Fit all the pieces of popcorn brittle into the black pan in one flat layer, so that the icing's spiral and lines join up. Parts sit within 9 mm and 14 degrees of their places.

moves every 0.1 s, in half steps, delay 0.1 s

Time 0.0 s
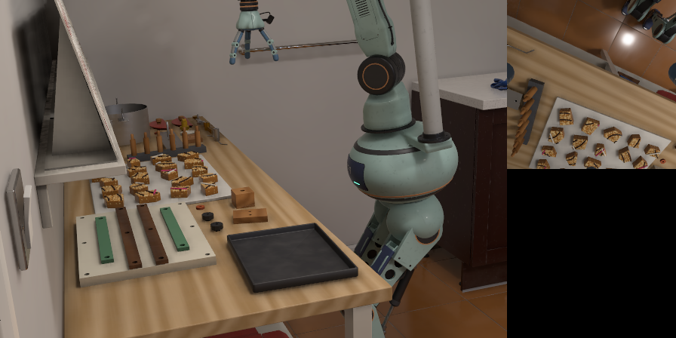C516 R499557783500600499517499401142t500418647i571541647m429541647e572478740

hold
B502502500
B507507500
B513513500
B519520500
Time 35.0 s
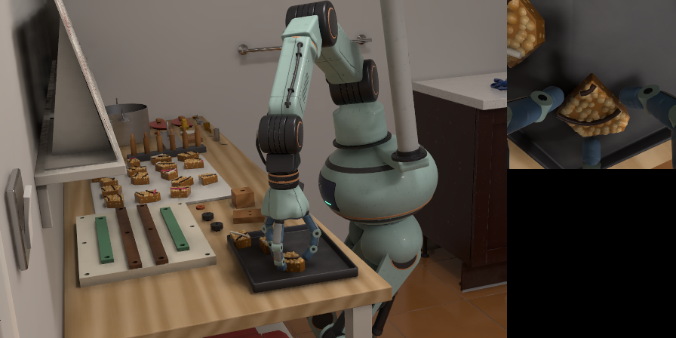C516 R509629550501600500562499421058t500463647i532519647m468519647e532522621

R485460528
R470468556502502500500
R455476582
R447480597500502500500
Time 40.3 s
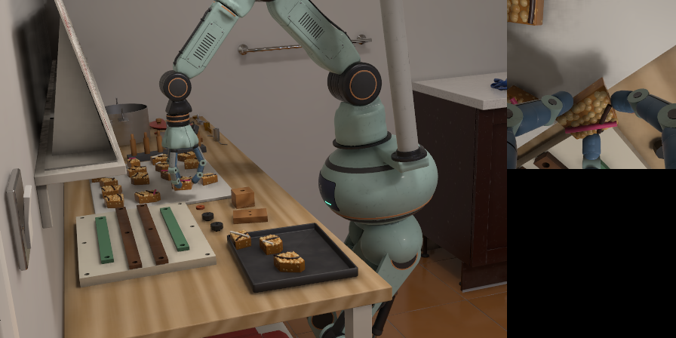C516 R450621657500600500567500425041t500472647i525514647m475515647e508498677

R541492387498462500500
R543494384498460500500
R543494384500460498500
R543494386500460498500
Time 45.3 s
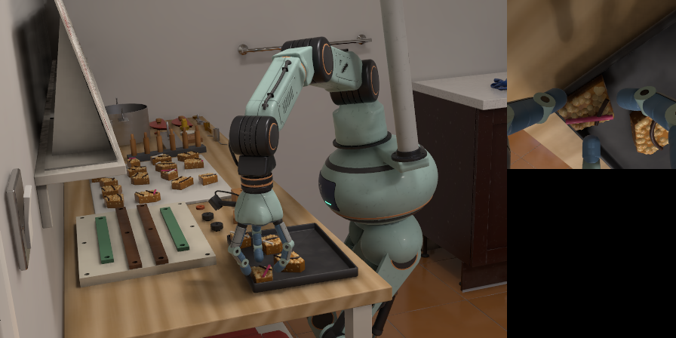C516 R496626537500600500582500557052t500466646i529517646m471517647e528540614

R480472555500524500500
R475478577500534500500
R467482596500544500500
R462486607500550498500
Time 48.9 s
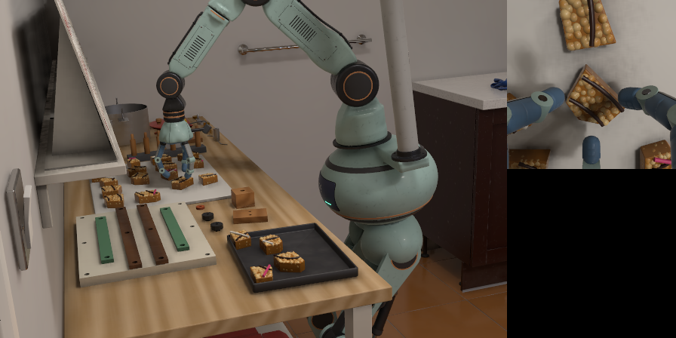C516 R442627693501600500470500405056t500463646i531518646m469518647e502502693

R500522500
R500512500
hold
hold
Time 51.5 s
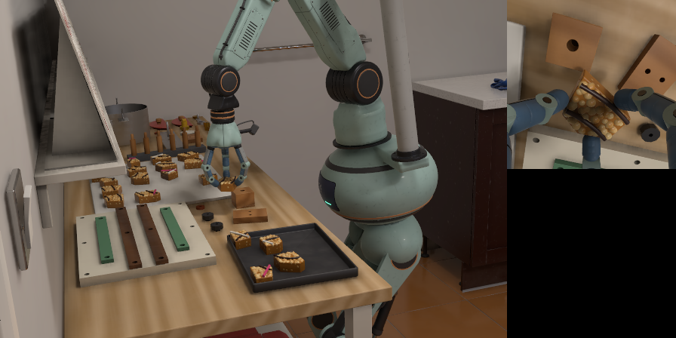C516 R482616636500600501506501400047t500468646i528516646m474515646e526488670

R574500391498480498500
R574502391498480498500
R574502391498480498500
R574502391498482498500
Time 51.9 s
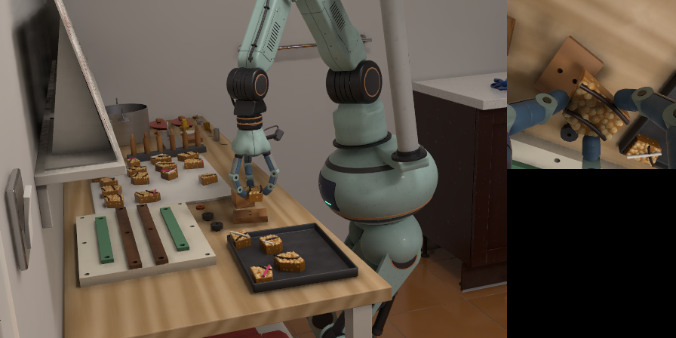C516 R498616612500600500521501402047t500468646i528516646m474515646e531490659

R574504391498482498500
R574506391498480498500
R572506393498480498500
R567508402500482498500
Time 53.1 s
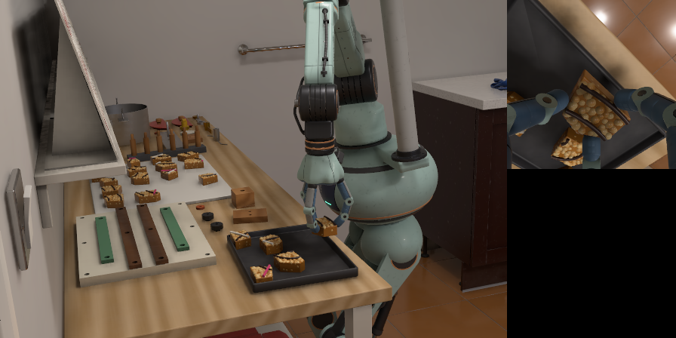C516 R529620567500600500547500412047t500468646i528516646m474515646e542503633

hold
R496512500500502498500
R492526501500504498500
R494530501
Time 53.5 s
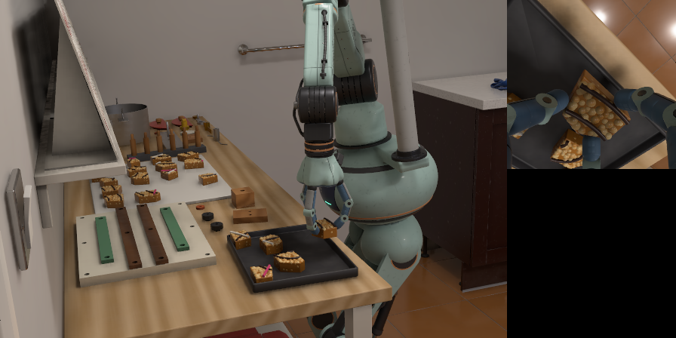C516 R528622567501600500546499411047t500468646i528516646m474515646e541504632

R498530500
R500524502
R500518502
R502514502
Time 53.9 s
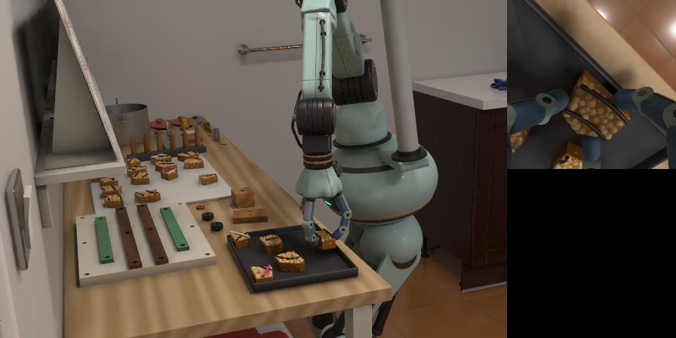C516 R528628567501600499546499411047t500468646i528516646m474515646e540506630

R502512500
R500506500
hold
Ri496499499
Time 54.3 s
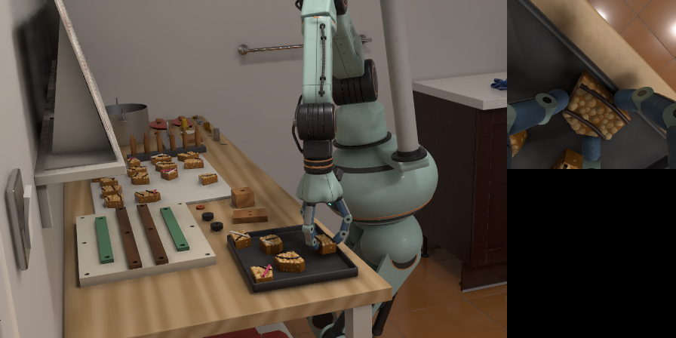C516 R528629567501600499546499411047t500468646i528516646m474515646e540507629

hold
Ri497499499m502499500
Rt500501500i499499500m501500500
Rt500499500i501500500m499501500
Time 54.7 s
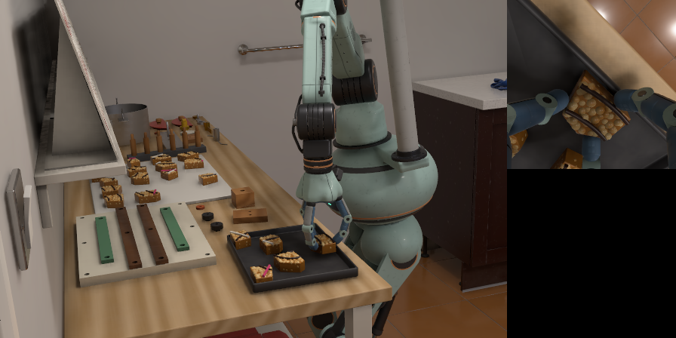C516 R528629567501600499546499411047t500468646i527516646m473515647e540507629

Rt500496500i503501500m498502500
Ri503502500m498501500
Rt500498500m498501500
Rm497501500
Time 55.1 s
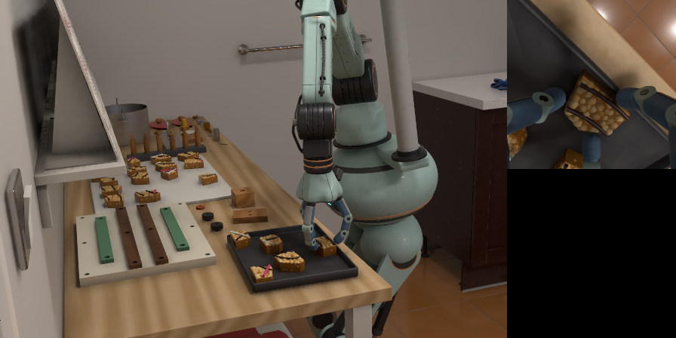C516 R528629567501600499546499411053t500464646i530517646m471517647e540507629

R500492500
R500480502
R491472513500502500500t500499500
R481470528500504500500
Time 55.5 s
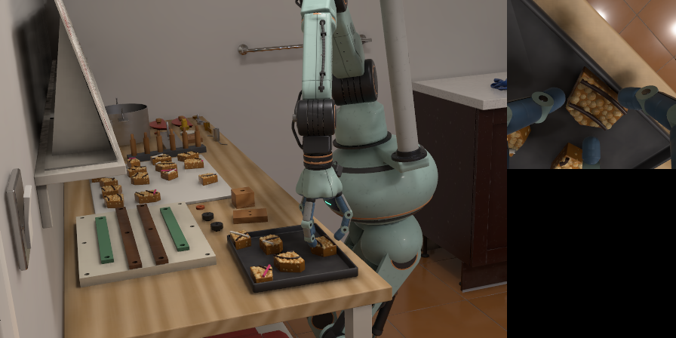C516 R527626568501600499545499411055t500465646i531518646m469518647e540505632

R466472550500508500500
R452478570502510500500
R439484585502512500500
R431486597502516500500
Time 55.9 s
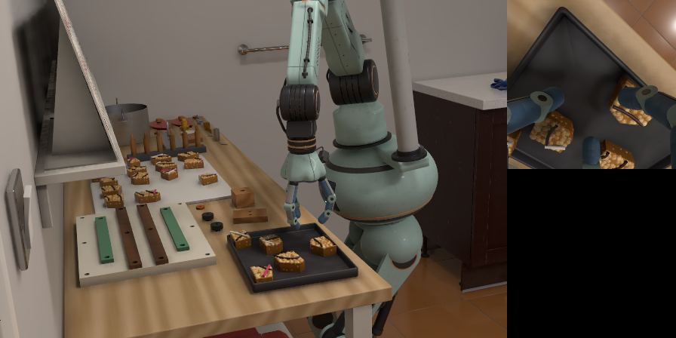C516 R517621583501600499538499408056t500464646i531518646m469518647e536497642

R429488601502516500500
R427490603502514500500
R429492601502514502500
R427492603502516502500
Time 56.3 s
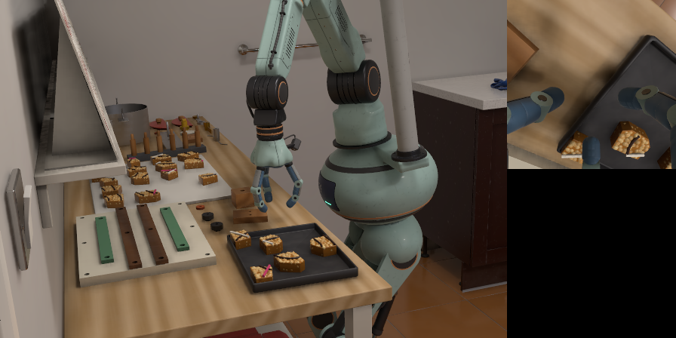C516 R501618605501600499527499404056t500464646i531518646m469518647e530492656

R427494603502516500500
R429496603502516500500
R427496603502516502500
R427496603502516502500
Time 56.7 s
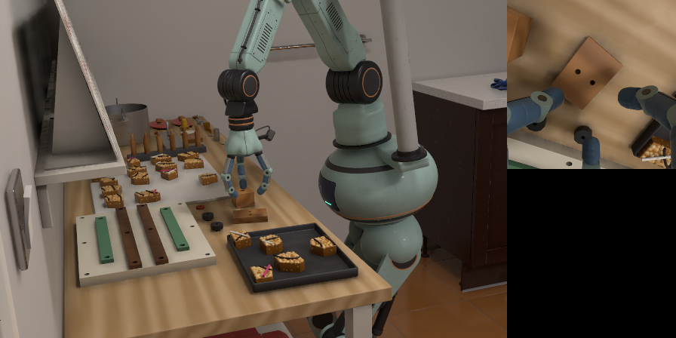C516 R486617628501600499515499401056t500464646i531518646m469518647e526489668

R427496603502514502500
R427498603502514502500
R427498601502516502500
R427500603502516502500
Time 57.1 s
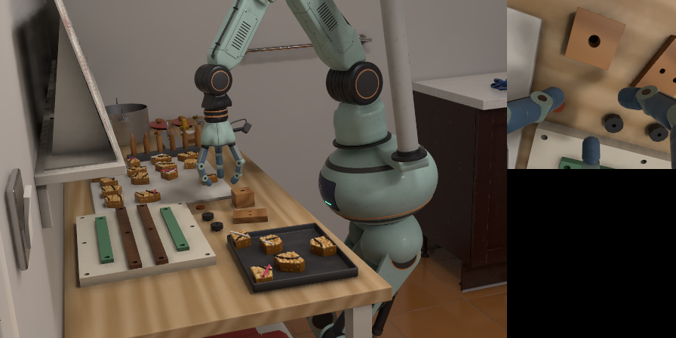C516 R470616651501600499504499400056t500464646i531518646m469518647e521489677

R427500603502514500500
R427500603502514500500
R425500603502516502500
R427502603502516502500
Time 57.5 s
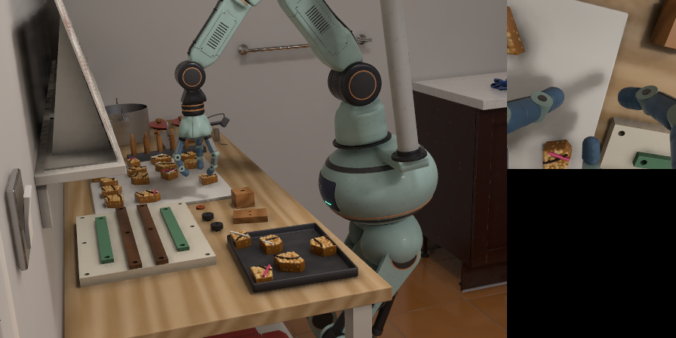C516 R454616674501600499492499400056t500464646i531518646m469518647e514492685

R427502603502516502500
R427502601502516502500
R427502601502514500500
R427504603502514500500
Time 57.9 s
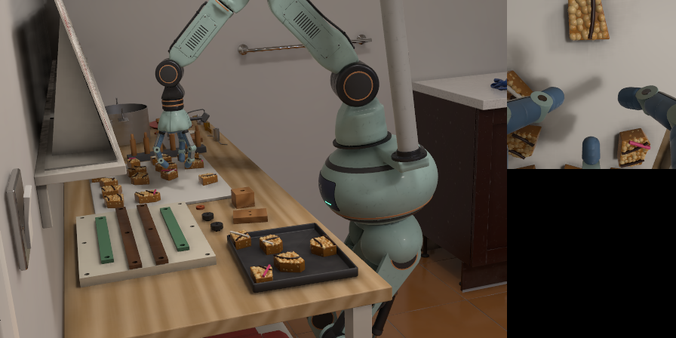C516 R438616696501600499481499402056t500464646i531518646m469518647e504499694

R429504603502516502500
R429504603502516502500
R427506605502516502500
R429508601502516502500
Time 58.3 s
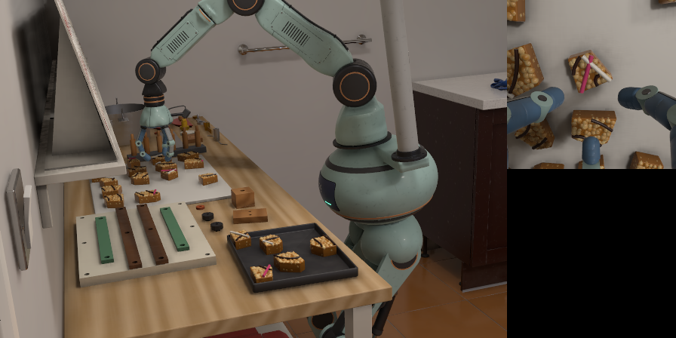C516 R422617719501600499469500405056t500464646i531518646m469518647e494510705

R427508603502516502500
R431508601502514502500
R436510592502514502500
R443510579502512502500
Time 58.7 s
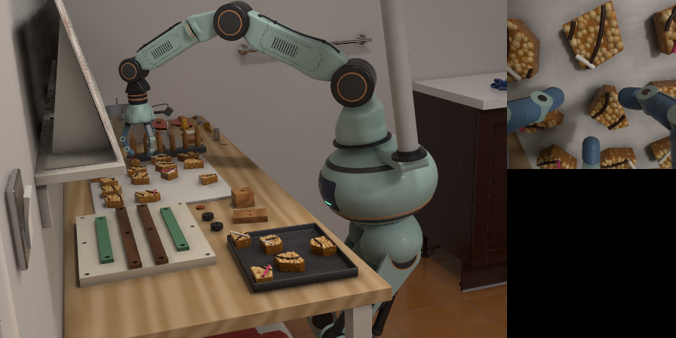C516 R407619741501600500458500409056t500464646i531518646m469518647e485529716

R455510562500510502500
R465510546500508502500
R476508533
R486506520
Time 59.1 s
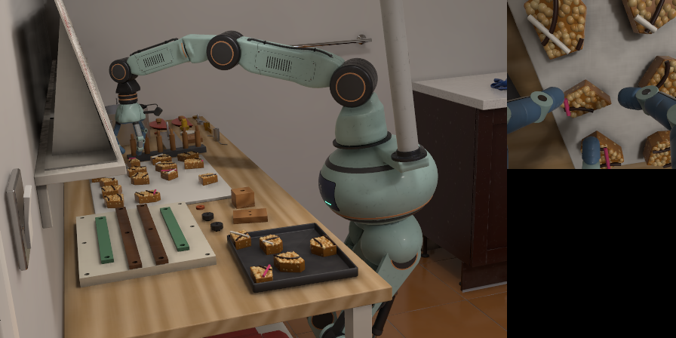C516 R399621752501600500453500412056t500464646i531518646m469518647e480548723

R493502509500502500500
hold
hold
hold
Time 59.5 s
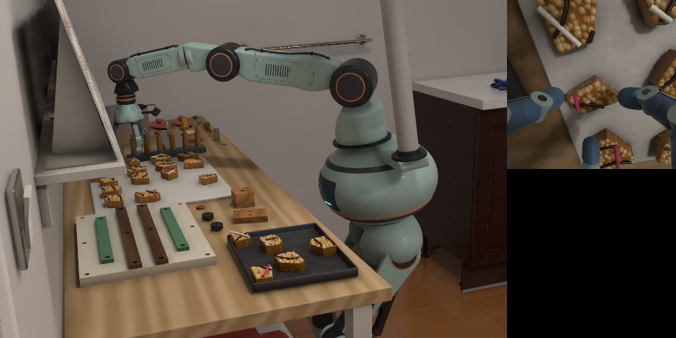C516 R398621753501600500453500412056t500464646i531518646m469518647e479553724

R502516496t500504500i497498500m504498500
R502532496t500503500i496498499m505498499
R502538496t500504500i497498500m503499500
R500538498498500502500i496498499m504498499
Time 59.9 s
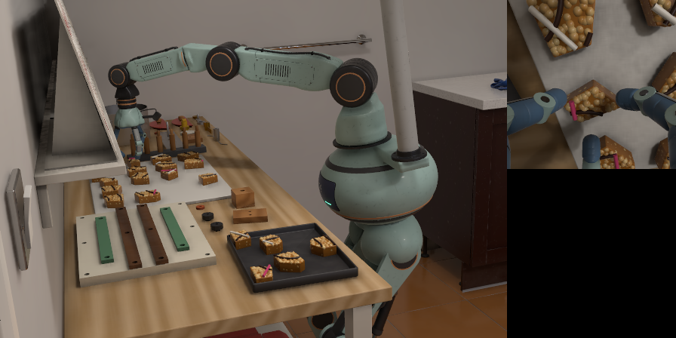C516 R398626753501600500453500412049t500467646i528516646m472516646e479553724

R500526500t500499500i501500500m500500501
R500512502500500500500t500500501i501500500
R500504500i501501501m499501500
Rt500501500
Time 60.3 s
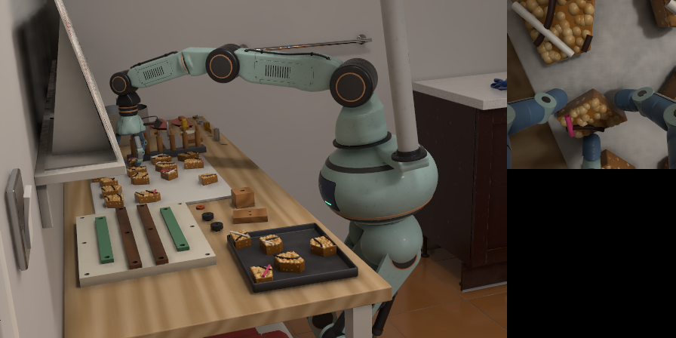C516 R398630753500600499453500412048t500467647i528516646m473516647e479554724

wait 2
Rt500505500i496497500m504498500
hold
Rt500505500i495497500m504498500
Rt500505500i495497500m504497500
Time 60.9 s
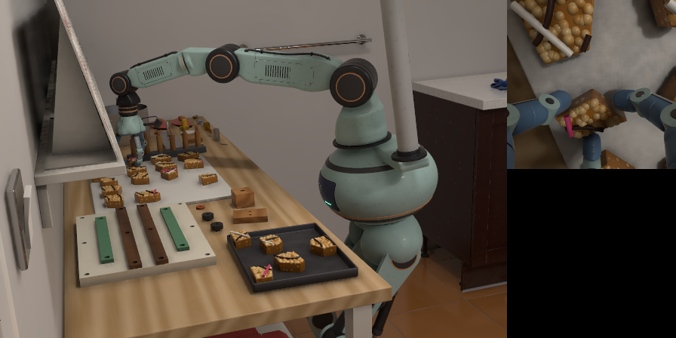C516 R398630753500600499453500412040t500472647i525514647m476515646e479554724

R500494500t500502499i498499499m501499499
R500486500t500503499i496498499m503497499
R500474500i497498498
R502464496t500504499i496498499m505497499
